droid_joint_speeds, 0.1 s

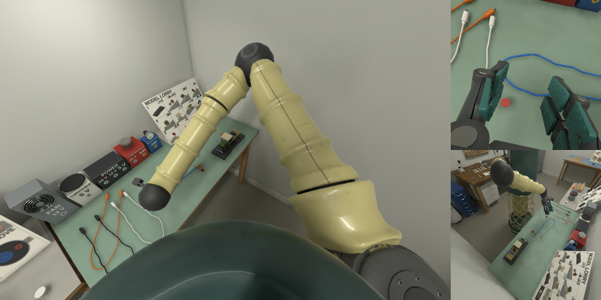R joints 106 2 62 131 44 69 113, 480 212 882, 52 32 -79, 52 -85 0, 55. Torso joints 641. Base. Camera 126 -18 1487, 64 -15 -75, -23 -97 0

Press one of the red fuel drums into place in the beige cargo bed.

[-0.21, -0.21, -0.23, -0.14, -0.28, 0.03, 0.20, 0.51, 0.019, 0.000, 0.000, 0.00]
